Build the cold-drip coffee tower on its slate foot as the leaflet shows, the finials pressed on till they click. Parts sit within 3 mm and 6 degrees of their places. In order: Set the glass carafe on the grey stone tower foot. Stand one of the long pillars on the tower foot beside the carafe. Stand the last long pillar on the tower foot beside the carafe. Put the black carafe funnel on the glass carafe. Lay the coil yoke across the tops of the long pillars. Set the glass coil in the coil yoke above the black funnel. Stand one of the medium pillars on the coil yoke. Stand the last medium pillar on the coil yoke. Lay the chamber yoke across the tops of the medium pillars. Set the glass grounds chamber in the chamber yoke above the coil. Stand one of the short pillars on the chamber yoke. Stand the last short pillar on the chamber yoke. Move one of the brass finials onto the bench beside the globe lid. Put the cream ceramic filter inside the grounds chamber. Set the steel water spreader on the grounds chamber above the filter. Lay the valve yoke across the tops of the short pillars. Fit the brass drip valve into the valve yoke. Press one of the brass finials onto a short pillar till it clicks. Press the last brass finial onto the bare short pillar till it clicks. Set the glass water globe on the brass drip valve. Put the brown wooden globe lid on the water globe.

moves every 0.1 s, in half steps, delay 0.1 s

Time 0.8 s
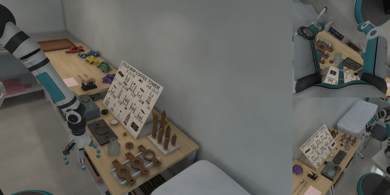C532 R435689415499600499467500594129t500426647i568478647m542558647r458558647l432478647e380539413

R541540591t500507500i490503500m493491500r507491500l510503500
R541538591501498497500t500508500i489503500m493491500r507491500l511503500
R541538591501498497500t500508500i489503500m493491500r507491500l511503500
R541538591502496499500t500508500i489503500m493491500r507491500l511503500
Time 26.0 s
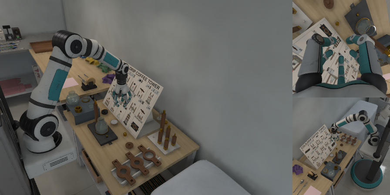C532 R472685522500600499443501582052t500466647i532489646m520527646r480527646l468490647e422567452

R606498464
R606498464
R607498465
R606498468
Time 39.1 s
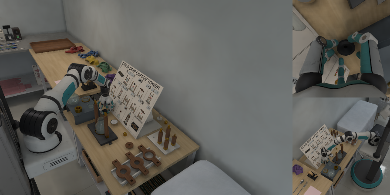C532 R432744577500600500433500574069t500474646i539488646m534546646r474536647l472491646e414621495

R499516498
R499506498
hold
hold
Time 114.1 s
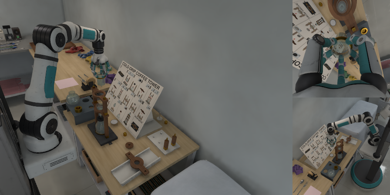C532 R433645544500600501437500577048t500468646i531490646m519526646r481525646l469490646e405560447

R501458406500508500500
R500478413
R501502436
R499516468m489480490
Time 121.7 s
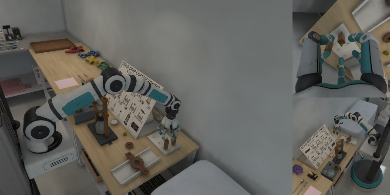C532 R547717484500600500442500581068t500458647i540487647m525534646r475534646l460487647e467603446

R498526496t500507500i493502500m496495500r504495500l507502500
R497546499500498500500t500510500i490503500m494492500r506492500l510503500
R497560499t500511500i489503500m493491500r507491500l511504500
R497554499t500511500i489504500m493490500r507491500l512504500
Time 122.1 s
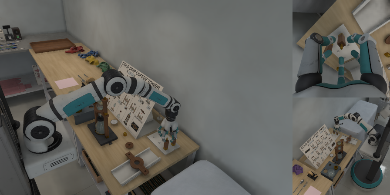C532 R547723484500600500441500581057t500464647i535489647m522530647r478530646l465489647e469607446

R499534498t500511500i488504500m493490500r507491500l512504500
R499514498t500511500i488504500m493490500r507490500l512504500
Rt500505500i494502500m494491500r507490500l506502500
Rt500505500i494502500m497495500r503496500l506502500
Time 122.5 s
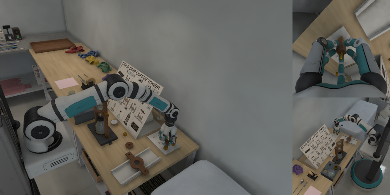C532 R547731484500600500441500581031t500478647i522493647m514519647r486520647l478493647e470612447

Rt500502500m499498500r503496500
Rt500512494i485505492m492488492r508489492l515505492
Rt500521487i473509480m484477481r516477481l527509480
Rt500524484i469509476m481474476r517474477l530509476
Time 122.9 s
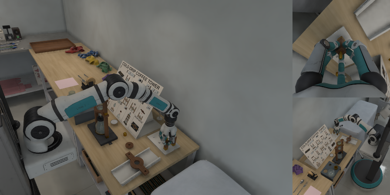C532 R547731484500600500441500581021t500481647i517495647m511515647r490515647l483495647e470612447

Rt500521486i472508479m485476480r513477482l528508479
Rt500524484i469508476m485473478r513474479l531508476
Rt500525482i467509473m485471476r514472477l533508473
Rt500526482i466509472m485471475r514472476l534508472
hold
Rr514471476
Rm486470475r513471476
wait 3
R499496498m487470476r512471477
R499486498
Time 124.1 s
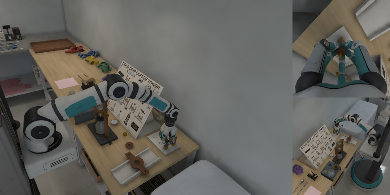C532 R547731484500600500441500581016t500482646i516496646m507514645r493514644l484496646e470612447

R499470498
R497452499i466508471m488470476r511471477l535509471
R493436503
R482418514
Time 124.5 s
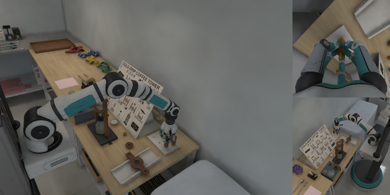C532 R547726484500600500441500581016t500482646i516496646m507514645r493514644l484496646e469608446

R470408528m489470477r510471478
R453416542
R440430554
R431440562500500500500
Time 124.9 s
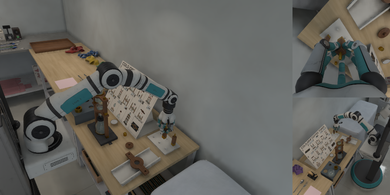C532 R541708490500600500441500581016t500482646i516496646m507514645r493514645l484496646e462596447

R428446565t500527481i465509471m490470477r509471478
R426450566
R426450566m491470477r508471479l535509470
R428448565
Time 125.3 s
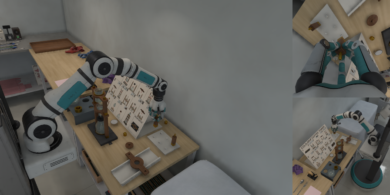C532 R526697504501600500441501581016t500482646i516496646m507514645r493514645l484496646e452586451

R428448565
R424450561m492469478r507470479
R422450557
R420446551
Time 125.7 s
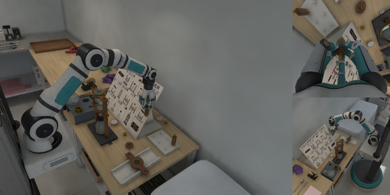C532 R510686518501600500441501581016t500482646i516496646m507514645r493514645l484496646e442579455

R415446545
R411446540m493469479r506470480
R410446534
R408448528
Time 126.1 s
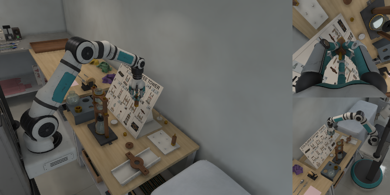C532 R492675528501600500441501581016t500482646i516496646m507514645r493514645l484496646e431573455

R405448523
R405448517
R403448511t500527480i465508470m494469479r505470480l536509469
R403448507
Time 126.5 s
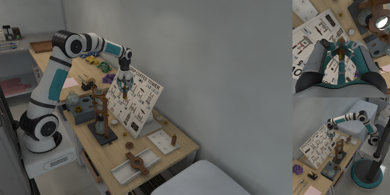C532 R471665534501600500441501581016t500482646i516496646m507513645r493514645l484496646e420566452

R402448505
R401450503m495469479r504471481
R400450501
R400448501
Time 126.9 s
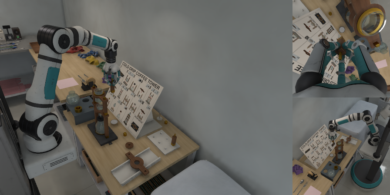C532 R450654535501600500441501581016t500482646i516496646m508513645r492513645l485495646e410560446

R403450502
R410454503t500528480i465509471m496469480r503471482
R420462501
R445482499
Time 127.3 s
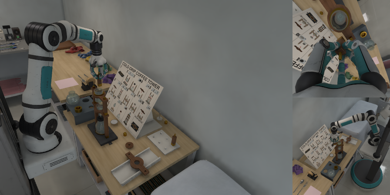C532 R429644536501600500441501581016t500482646i516496646m508513645r492513645l485495646e403557440

R471504499
R490508498i465508470m497469480r502471482
hold
hold
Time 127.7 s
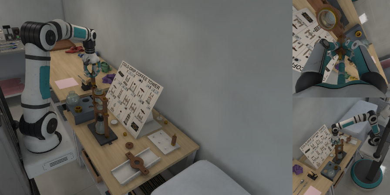C532 R421643536501600500441501581016t500482646i516496646m508513645r492513645l485495646e401556439

hold
Ri465508471m498469481r501471483
hold
R501498497
hold
Rm499469481r500471483
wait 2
R498502496499502498500
R497508499497504497500
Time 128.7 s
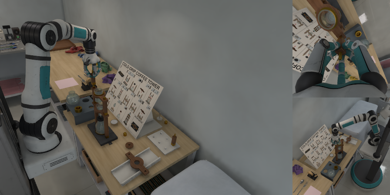C532 R422643536501600500441500581017t500482646i516495646m508513645r492513645l485495646e401556439

R497514499497504497500
R497516499497504499500
R499516498
R501516497
